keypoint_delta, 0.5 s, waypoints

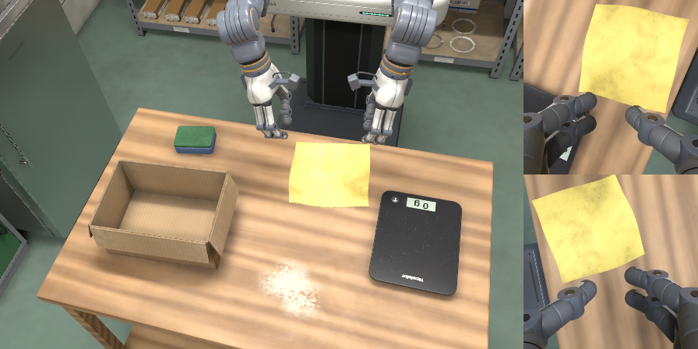R -28 832 726, 27 94 -20, -42 -7 -91, 25, tips 0 -22 145, 12 21 146, -12 21 146. L 154 836 702, -25 96 -16, -4 15 99, 26, tips 0 22 145, 12 -21 147, -12 -21 147. Camera 991, -7 81 58, 100 9 0

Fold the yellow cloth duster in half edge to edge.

R533568483454510542479513525t500500500i500500500m500500500 L476561489534502533519513533t500500501i500500500m500500500
